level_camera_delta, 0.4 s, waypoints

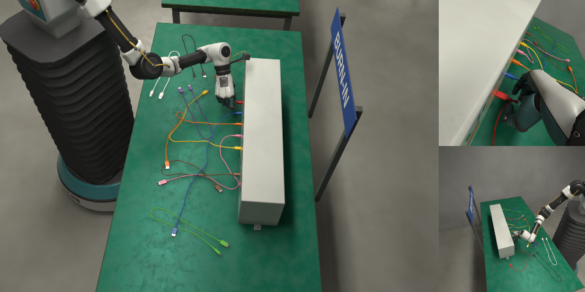R 100 1304 1129, 28 96 -2, -6 0 -100, 10, tips 18 29 107, 18 65 108, 6 44 74, -10 41 65, -21 39 59. Base. Camera 1344, 3 82 57, 100 -3 0

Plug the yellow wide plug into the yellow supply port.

R471471504500498500503t500499499i499503500m500500501r500500501l500500500 B500500500
